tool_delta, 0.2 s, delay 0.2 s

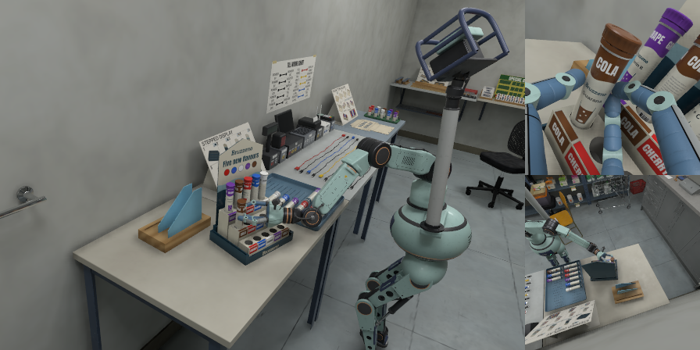R 0 703 1198, -100 2 -1, -1 2 100, 22, tips 0 -40 147, 8 4 147, -7 4 147. Base. Camera 853, 4 41 91, 99 -11 0

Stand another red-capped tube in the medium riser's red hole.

R507518452491494509499t500500500i499500499m500499500 B500500500
